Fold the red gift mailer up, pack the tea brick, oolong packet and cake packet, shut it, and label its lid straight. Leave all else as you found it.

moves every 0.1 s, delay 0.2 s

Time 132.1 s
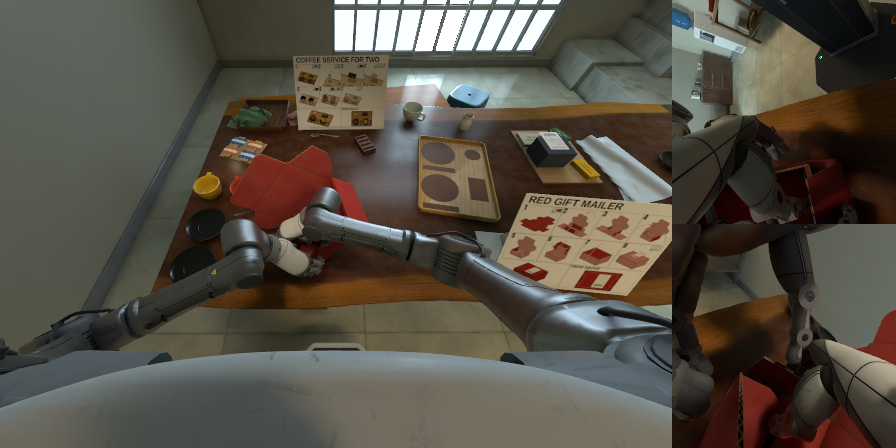C558 R468679342503600509401504489043t513519634i525576635m506579635r489582631e567620301 L476663325515578561422471555064t512489634i525409635m507409635r489408631e383622258 E500557

Rt500503500i500499500m500499500 L499495494
Rt500499500i500501500m500501500r500501500 L497489487
R502500499 L494487481
R503499500t500499500i500501500m500501500r500502500 L492488478
R504498500i500501500m500501500 L489490475
R505497500t500498500i500502500m500502500r500502500 L485492474e485491476
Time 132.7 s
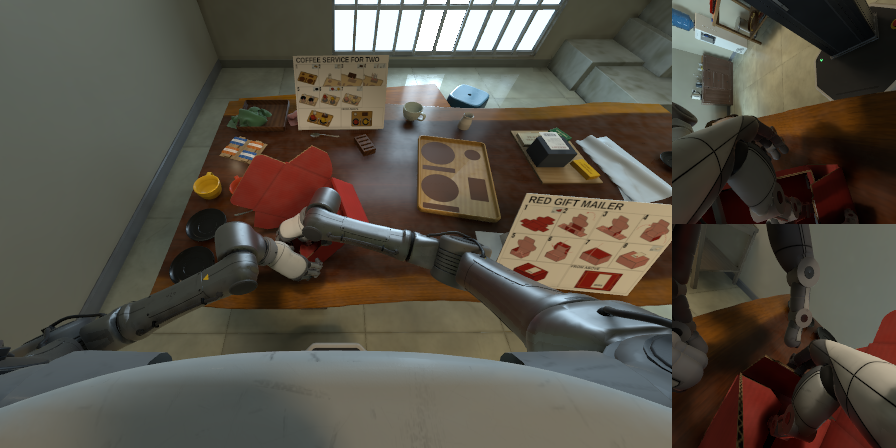C558 R468679342503600509401504489046t513517634i525577635m506581635r489583631e568620301 L475660321515577561422471555064t512489634i525409635m507409635r489408631e380621255 E500557

R504497499t499495500i500507500m500506500r500506500 L486495478
R503498499t499492500i500514500m500511500r500510500 L490497486
R503499500t498488499i500515500m500512500r500513499 L499497493501501500500e477471523
R503499500t498486499i500514500m500511500r500513499 L499498493e459433561
Rt499492500i499511500m500508500r500507500 L491500491500500500500e461420564
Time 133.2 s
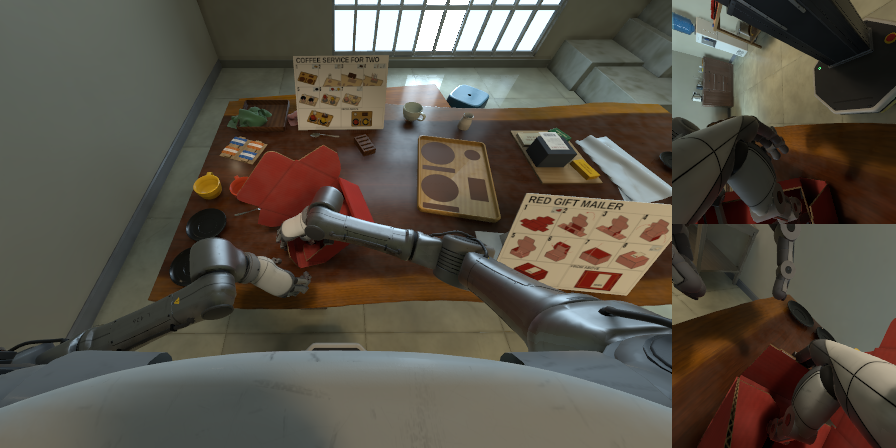C558 R470678342503600509401504489058t512512634i525585635m507587635r489590631e569620302 L468656310515577562422471555064t512489634i525409635m507409635r489408631e373616245 E500557

R502499500t500498500i499508500m500504500r500502500 L486500490e475434544
R503497498t501503501i500503500 L491499491e488460525
R504497498i500499500m500499500r500498500 L497498494499500500500
R504497499t500509501i500494501m500498500r500498501 L500499498
R505497500t500513501i500491501m500496500r500497501
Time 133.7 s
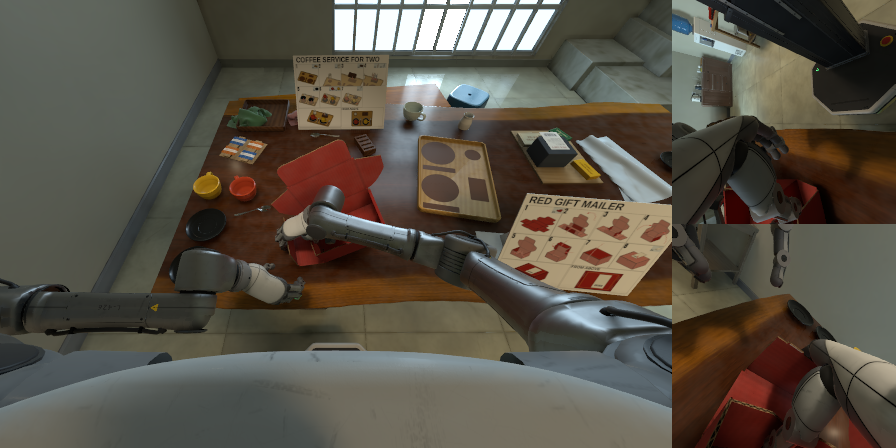C558 R471677342503600509401504489086t510499633i524602635m507599635r489601631e570620301 L464656305514577562422470555064t512489634i525409635m507409635r489408631e359587267 E500557

R505497500t500515501i500491501m500496500
R505498500t500510500i500494500m500496500r500499500
R506498499t499504500i500498500
R506498499t499500499i500499499
R505498500t499498500i500501500m500498500
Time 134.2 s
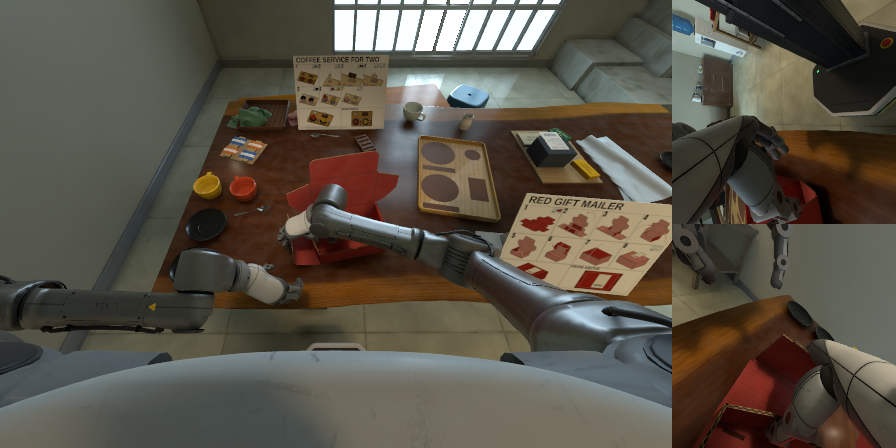C558 R473676343503600509401504489069t512510635i525594636m507596635r489598632e572619301 L464656305514577562422471555064t512489634i525409635m507409635r489408631e359586268 E500557

R505498500t499497500m500499500
R506498500t499500500i500499500m500497500
R506499500
R506499500t499496499i500505499m500505500r500502500
R506499500t499495499m500506500
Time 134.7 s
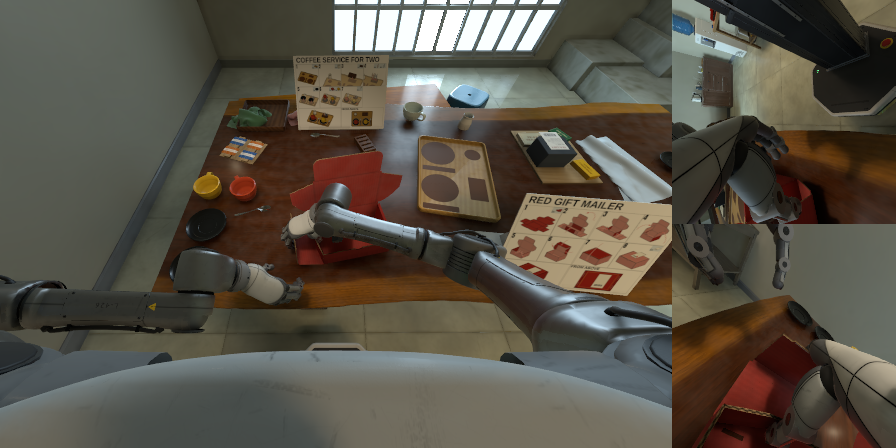C558 R475675343503600509401504489072t511507635i525594636m507595636r489598632e575619301 L464656305514577562422471555064t512489634i525409635m507409635r489408631e359586268 E500557

R505499499t499495499m500507500
Rt500498500m500502500
R501499499
Rm500498500
Rr500500499
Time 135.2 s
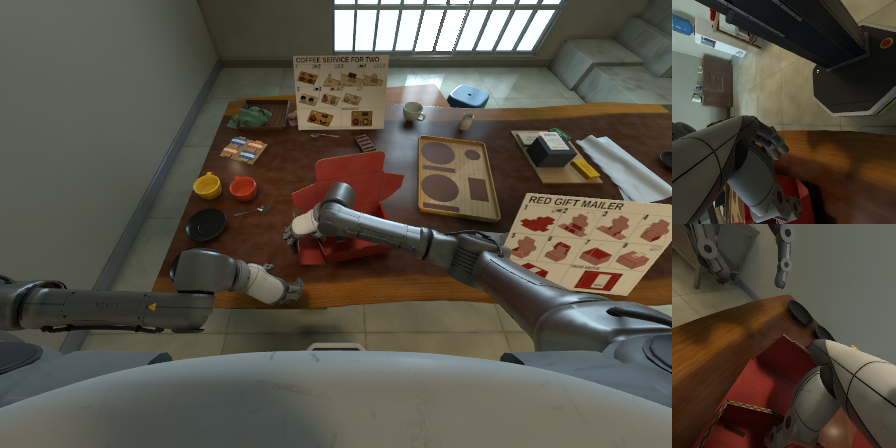C558 R477675343503600509401504489081t511503634i525599635m507600636r489600632e576619301 L464656305514577562422471555064t512489634i525409635m507409635r489408631e359586268 E500557

hold
hold
R502499500 L502499498
Rr500500501
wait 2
R504490500t500501500i500496501m500498500r500498500
R507479500t501505500i500493501m500495500r500501500
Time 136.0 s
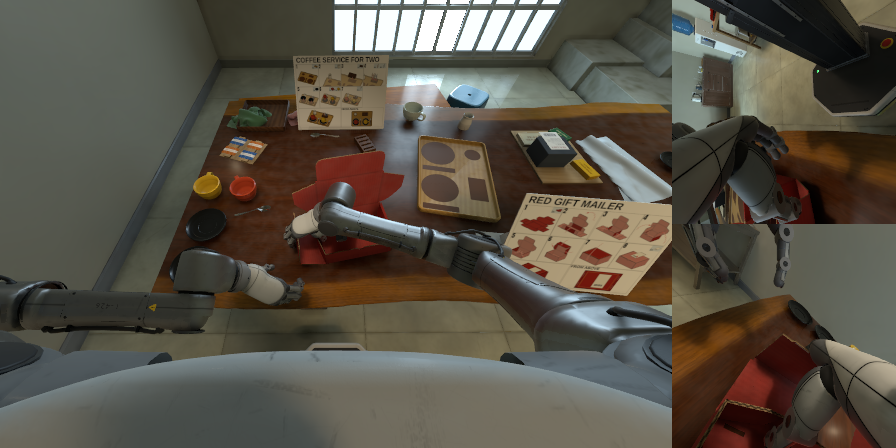C558 R478675343503600509401504489081t511503634i525599635m507599636r489600632e577619301 L464656305514577562422471555064t512489634i525409635m507409635r489408631e359586268 E500557

R507466500t501508500i500494500m500491500r500501500
R505457500t502510500m500495500
R507452501499498501500t501504500i500497500m500495500e508485513
R514452502499496501500t501503500i500496500m500497500
R529462505498494502500t500502500i500497500
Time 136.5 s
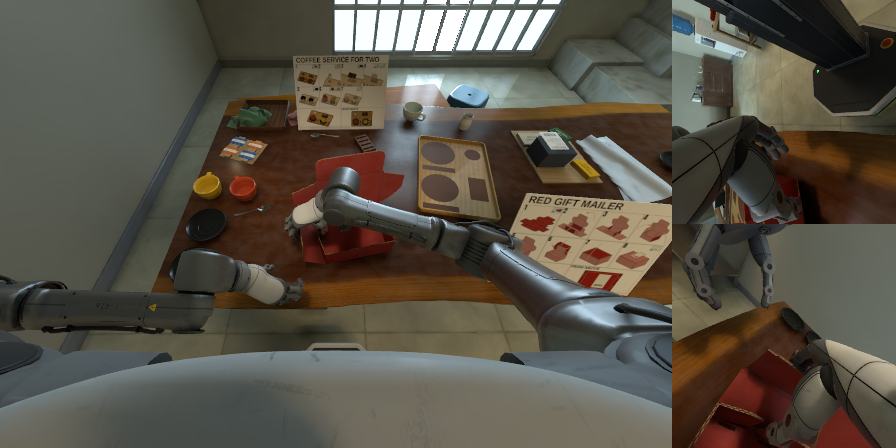C558 R480660344502600510401504489065t512511634i525592635m507592636r489601632e581615304 L464656305514577562422471555064t512489634i525409635m507409635r489408631e359586268 E500557

R544475508498492502500t500511499i500494499m500496499r500499500
R553489510498493501500t500501500i500499500m500499500r500498500
R554500510498494501500r500488500
R554509510499495500500m500501500r500489500
R552516510499496500500
